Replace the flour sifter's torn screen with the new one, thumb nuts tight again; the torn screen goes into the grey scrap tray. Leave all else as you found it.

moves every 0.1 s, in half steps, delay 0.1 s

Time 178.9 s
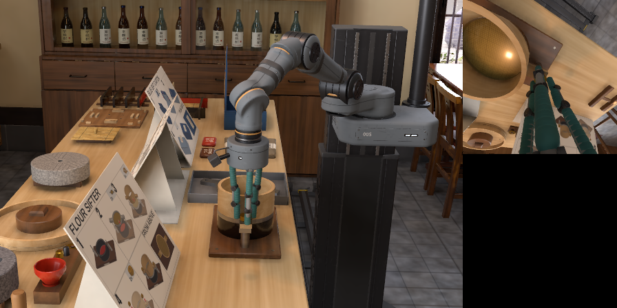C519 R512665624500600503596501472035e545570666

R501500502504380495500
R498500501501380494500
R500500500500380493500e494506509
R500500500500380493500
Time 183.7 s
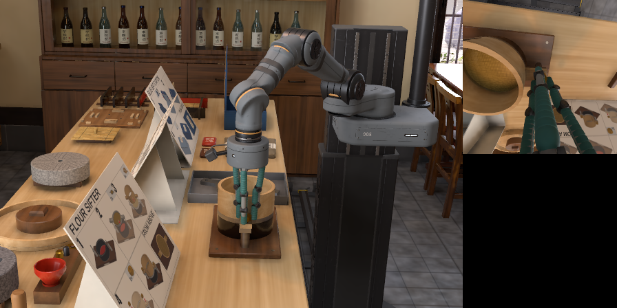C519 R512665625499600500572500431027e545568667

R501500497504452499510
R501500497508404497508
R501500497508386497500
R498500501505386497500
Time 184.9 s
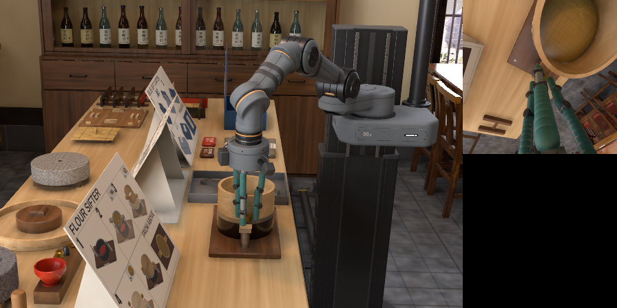C519 R512665624499600505518495598035e544572666

R500500500500390493500
R500500500501388494500
R500500500501388494500e498508504
R500500500500388493500
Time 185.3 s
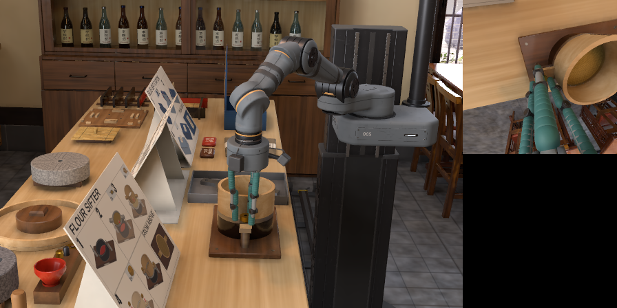C519 R512665624499600505438495579035e544573666

R498500501500386493500
R500500500501388494500
R503502501501390494500
R503502501501390494500
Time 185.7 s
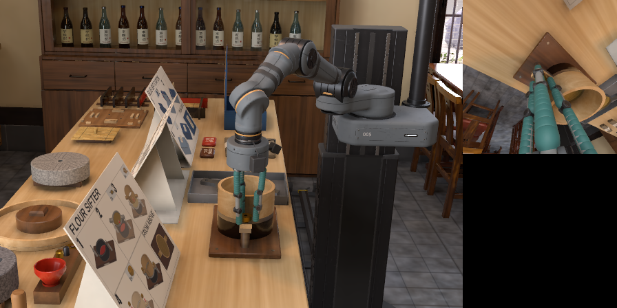C519 R512665624499600505400499506035e543574667

R498500501500388493500
R498500501500388493500
R498500501499386496500e496504505
R502500499499386496500
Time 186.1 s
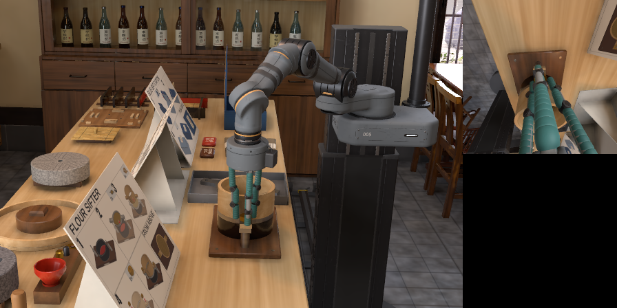C519 R512665624500600505429504430035e543574667

R500500500501386494500
R500500500501388494500
R502500499497388495500
R500500500492396496500
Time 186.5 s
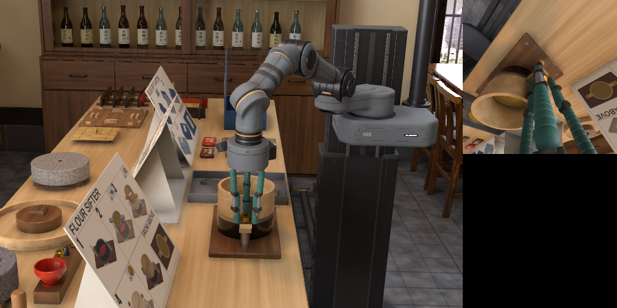C519 R512665624499600505507505400035e543574667

R499500503493436497500
R498498501497478499500
hold
hold
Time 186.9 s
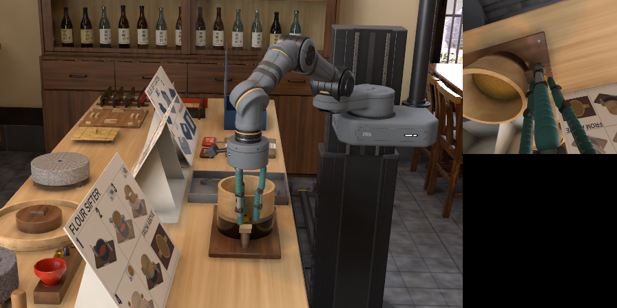C519 R512665624500600501545501411035e542572670

R498500501498546501483e496504505
R498500501498590501500
R500500500497606499500
R502500499498608501500
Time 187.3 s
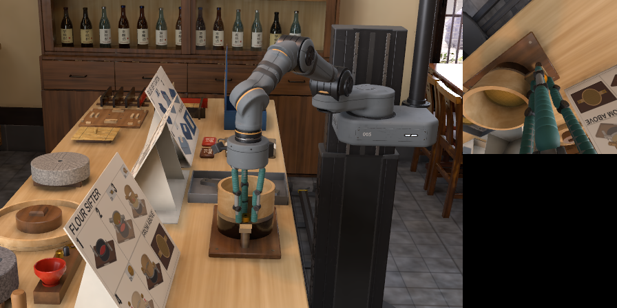C519 R512665624500600500504500400028e542573671

R500500500500606500500
R499500498500606500500
R499500498500608500500
R499500498500608500500
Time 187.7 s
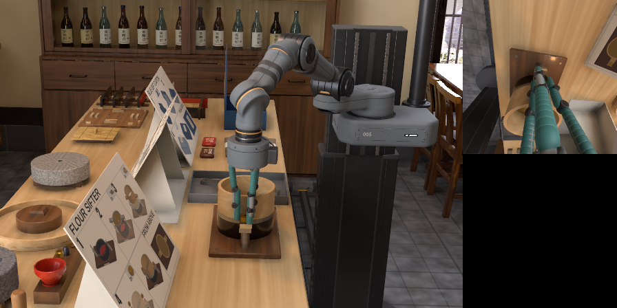C519 R512665624499600500431500428027e543571671

R499500498500608500500
R500500500500606500500e498504504
R500500500500606500500
R498500501500606500500
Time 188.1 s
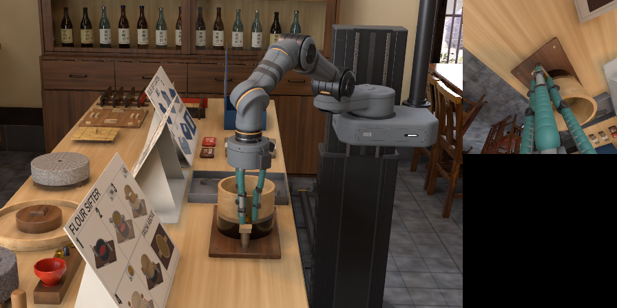C519 R512665624499600500400499500027e543571670

R500500500500610500500
R500500500500608500500
R500500500500608500500
R498500501500608500500
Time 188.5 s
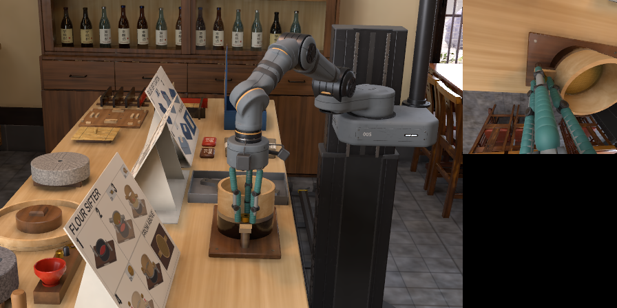C519 R512665624500600500431500573027e543571670

R500500500500608500500
R500500500500608500500
R500500500500606500500
R500500500500606500500
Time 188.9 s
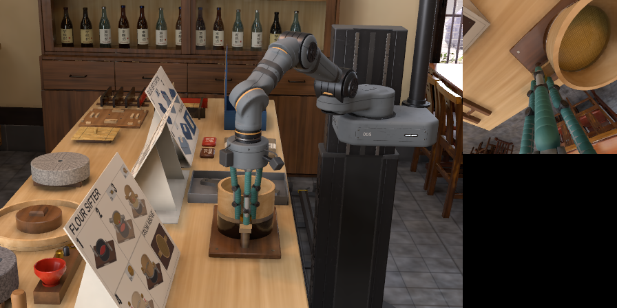C519 R512665624500600500506500600027e543570669

R500500500500606500500
R500500500500608500500e501498502
R500500500500608500500
R500500500500606500500
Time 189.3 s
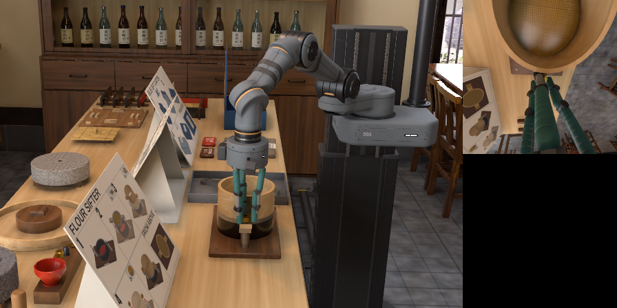C519 R512665624500600500576500565027e544569668

R500500500500608500500
R502500499500608500500
R502500499500608500500
R502500499500604500500
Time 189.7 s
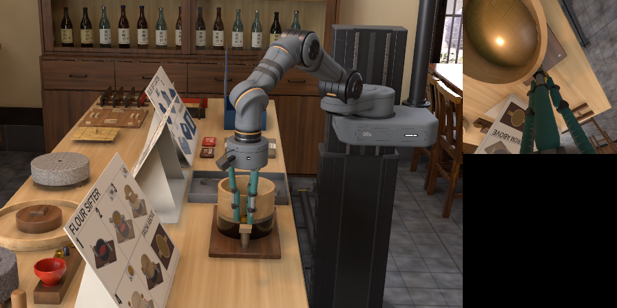C519 R512665624499600500600500491027e545568667

R500500500500478500500
hold
hold
hold
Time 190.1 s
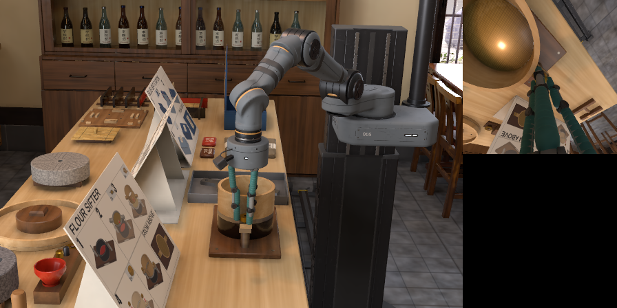C519 R512665624499600500599501490027e545568667

hold
R500500500500498500510
R500500500500498500507
hold
hold
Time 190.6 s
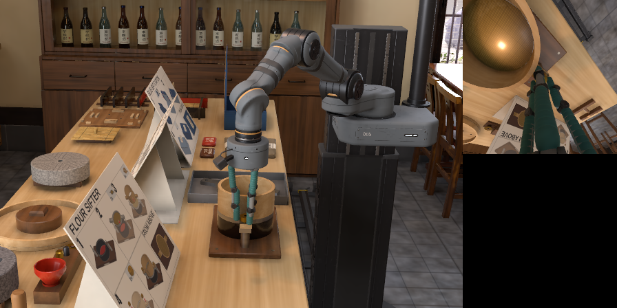C519 R512665625499600500600501490031e545568667

R500500500
R500494500
R500486500
R501468497
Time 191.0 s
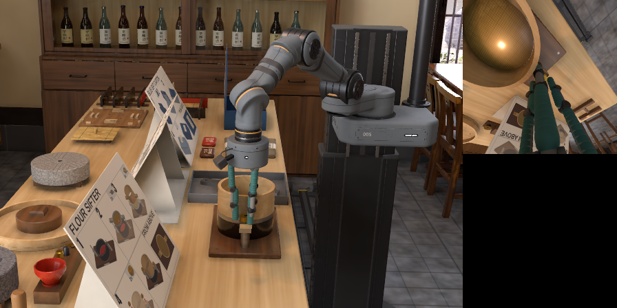C519 R512664624499600500600501491034e545568667

R501452497
R501434494498498501500
R504426495497494502540
R507428496491486508540
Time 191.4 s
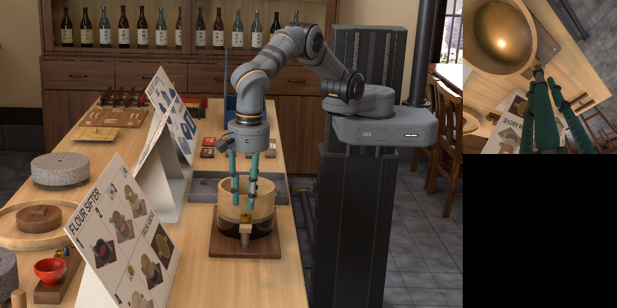C519 R512653623498600498600501492034e547564669

R509434496483480514540
R514440495479474522540
R515448497475468527540
R518452495475466531536e547438577
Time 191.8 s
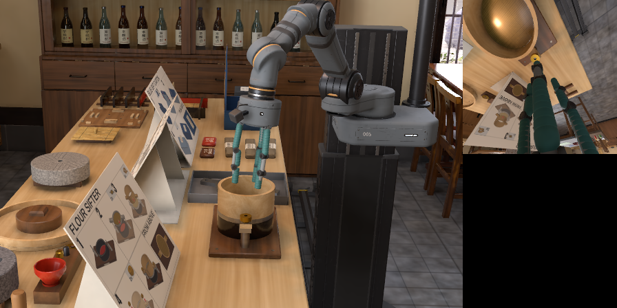C519 R514639622486598484599515508059e555550678

R518454498476468533500
R516456499480470531500
R513464498484476526500
R509476496488484518500
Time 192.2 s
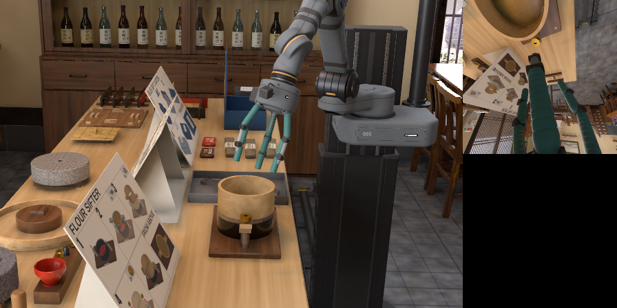C519 R518629622470588463588541526090e565539693

R505486497493490512500
R502494499
hold
hold
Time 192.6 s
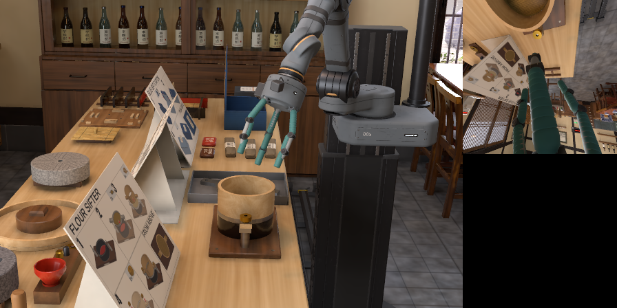C519 R519626621465584458582549529090e569536698

hold
hold
hold
hold
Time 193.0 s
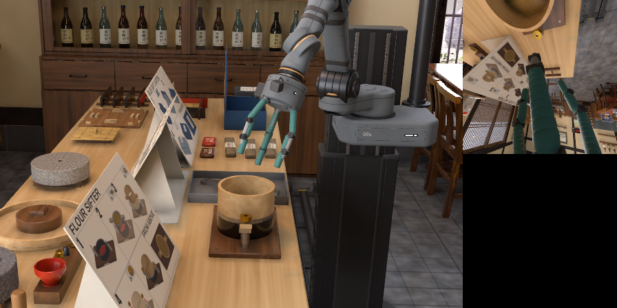C519 R519626621466584458582549529090e569536698

hold
hold
hold
hold
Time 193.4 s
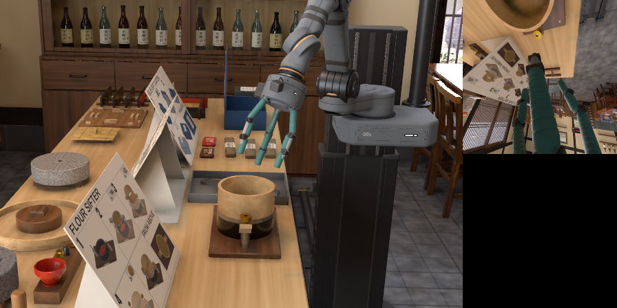C519 R519626621466584458582548529090e569536698

done
